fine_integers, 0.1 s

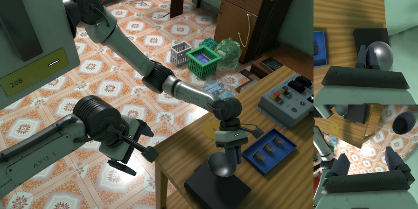R 486 28 313, 21 36 -91, 29 -91 -29, 94. L 655 301 111, 59 -44 -68, -40 -89 23, 7. Base. Camera 742 -179 849, -45 49 -74, 74 67 0
48593,2823,31298,-27593,-3655,-3710,9400,65498,30067,11108,25447,-4116,10031,663,0,0,0

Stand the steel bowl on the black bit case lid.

48594,2843,31302,-27586,-3655,-3703,9400,67027,27087,10374,25113,-5006,9749,437,4,1,-3
